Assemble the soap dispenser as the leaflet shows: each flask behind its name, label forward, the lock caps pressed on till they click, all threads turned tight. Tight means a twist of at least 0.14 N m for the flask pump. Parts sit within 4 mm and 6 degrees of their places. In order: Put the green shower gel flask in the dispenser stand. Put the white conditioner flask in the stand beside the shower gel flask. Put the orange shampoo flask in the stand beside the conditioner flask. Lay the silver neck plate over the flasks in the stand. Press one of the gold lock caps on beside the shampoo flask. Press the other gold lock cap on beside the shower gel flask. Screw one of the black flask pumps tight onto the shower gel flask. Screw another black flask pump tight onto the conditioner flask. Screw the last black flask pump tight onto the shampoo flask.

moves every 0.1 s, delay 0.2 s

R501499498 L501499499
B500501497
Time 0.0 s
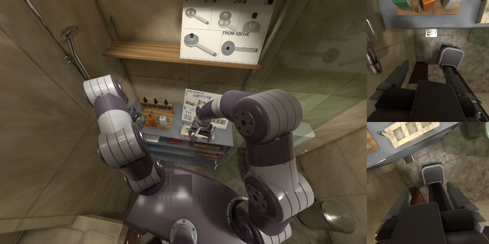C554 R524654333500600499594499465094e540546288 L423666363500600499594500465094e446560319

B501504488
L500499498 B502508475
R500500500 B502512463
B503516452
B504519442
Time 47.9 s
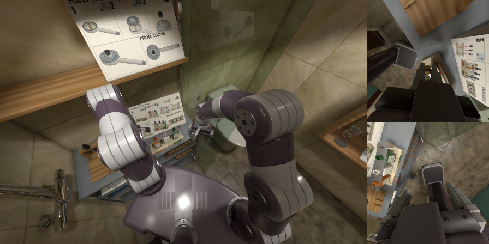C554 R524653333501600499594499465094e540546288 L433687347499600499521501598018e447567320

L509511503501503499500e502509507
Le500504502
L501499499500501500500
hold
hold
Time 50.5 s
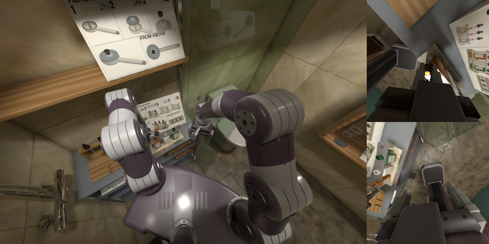C554 R524653332501600499594499465094e540546287 L439700348500600499529501596018e448577327

L501496498500500499518
hold
hold
hold
hold
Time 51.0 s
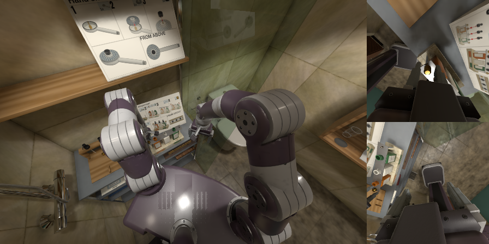C554 R524653333500600499594499465094e540546288 L439699349501600500529500596036e448577327

hold
L500490499
L499480499501500501500
L493471498503502502500
L484470496505505503500
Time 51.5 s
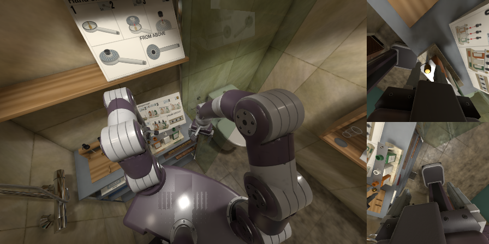C554 R524653332501600499594499465094e540546287 L439696349500600500529500596036e448573325

L465482493508510506500
L447497489510513510500
Re500499500 L438510487508511511500e471513485
Re500498500 L437518486505509511500e472523484
Re500498501 L438522484503508511500e472528486
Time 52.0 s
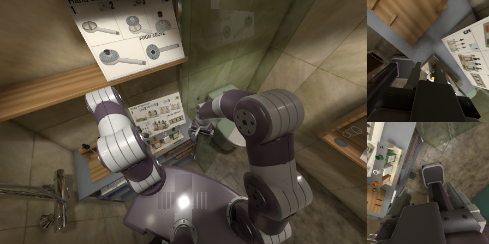C554 R524653333500600499594499465094e540546288 L422689346491599514543492590036e443568317

Re500498501 L438522483502507511500e473531484
Re499498501 L437522483501507512500e481538478
L437522482501508514500
L438523483502509515500
L438523485503509515500
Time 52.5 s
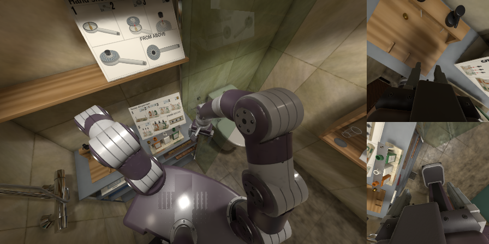C554 R524654332500600499594499465094e540546288 L390702340475595520557497582036e429583311

L438525487506510514500
L441526490510511512500
L448527495512511510500
L455526498513509508500
L469521501509506506500
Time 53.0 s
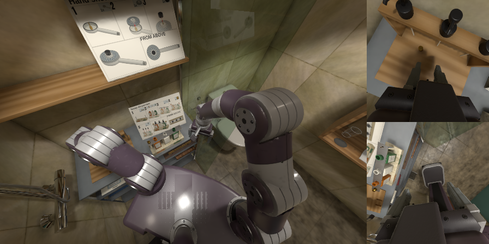C554 R525654333500600499594499465094e541546288 L357718335460583539572502569036e407607301

L483516503505503504500
L493508503
hold
hold
hold
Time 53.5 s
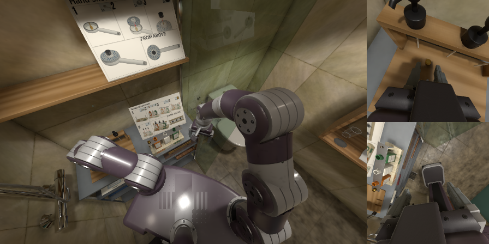C554 R525654333500600499594499465094e541545288 L347725337459577549576500565036e402619298

L497505503
L495511508
L493514510
L493514510501500501500
L494513509
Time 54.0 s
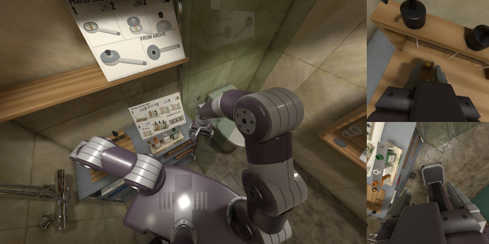C554 R525654333500600499594499465094e541546288 L345729340459577549576500565036e401625300

L495510508
L497505504
hold
hold
L501498500500500500464
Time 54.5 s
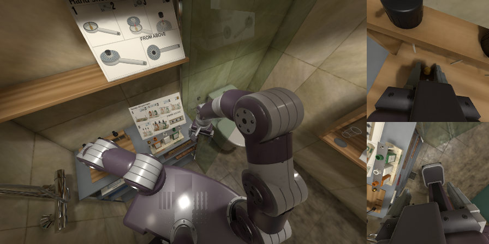C554 R525654333500600499594499465094e541546288 L342734343458576549576500565036e401631301

L501499500
hold
hold
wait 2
L508491497
L516483496499501500500
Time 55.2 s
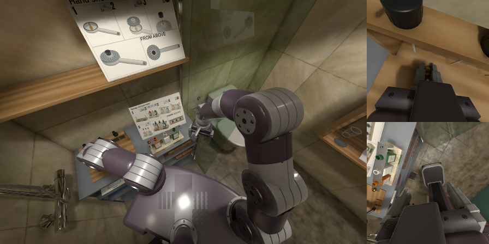C554 R525654333500600499594499465094e541546288 L342734343458576549576500565018e401631302

L532474499498502501500
L548470504497504501500
L558471509497505501500
Re499500500 L562474514497506501500e535466512
L564478516497506501500
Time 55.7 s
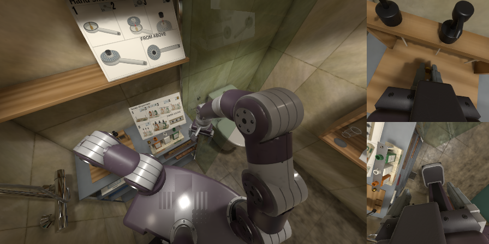C554 R525654333501600499594499465094e541546288 L358723343459577548578503562018e407618303

L565479518497507501500
Re500500500 L565481519498507501500e532473519
Re500500499 L565481519498508501500e530474521
Re500501500 L565481519498510501500e530475523
Re500501500 L565480519498512502500e533477521
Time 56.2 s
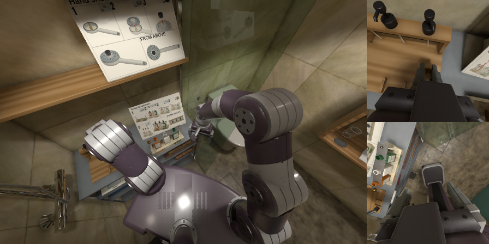C554 R524654333501600499594499465094e540546288 L394711352462579548585509552018e429599313

Re500500499 L563480519498518505500e532479521
Re500501500 L562480519498523506500e531481517
Re500500499 L563479520500522503500e532481512
L566478520502518498500
L567478520503515494500
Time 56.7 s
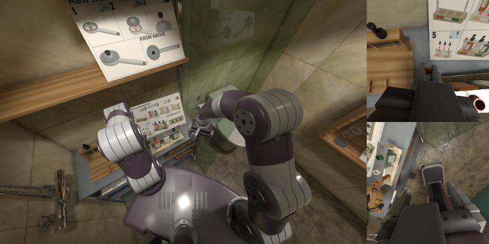C554 R524654333501600499594499465094e540546288 L426701362472578556596518523018e446587322

L567477520503514492500
L568478520503513492500
L569479520502513492500
L569481520501515492500
L569483520501517493500
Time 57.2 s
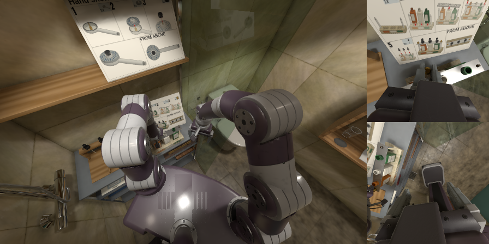C554 R524654333501600499594499465094e540546288 L461690373494578563600507500018e465577323

L567491519501520495500
L562500518501521497500
L544509512501516498500
L525514506501510498500
L510510501501505499500
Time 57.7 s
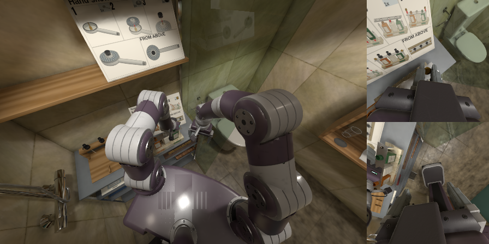C554 R524654333500600499594499465094e540546288 L491688382519577561595501470018e476578326

L503503499
hold
L501498499
hold
hold
